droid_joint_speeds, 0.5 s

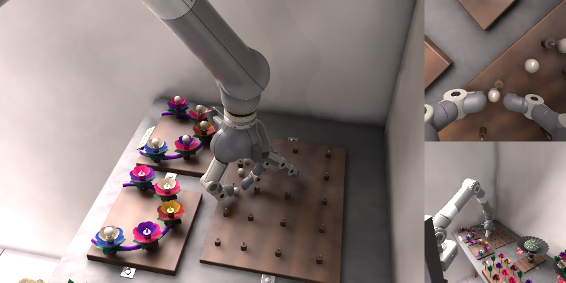R joints 30 48 12 97 -26 43 -21, 595 -206 825, 0 0 -100, 100 -1 0, 20, tips 0 -23 158, 30 125 157, 0 21 160, -30 125 157. Torso joints 776. Base. Camera 125 -850 1565, 43 67 -61, 84 -54 0

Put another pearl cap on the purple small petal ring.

[0.00, 0.00, 0.00, 0.01, 0.00, -0.01, 0.01, 0.93, 0.000, 0.007, 0.000, 0.000, 0.000, 0.000, 0.000, -0.009, 0.000, 0.000, 0.000, 0.000, 0.000, 0.000, 0.000, 0.000]
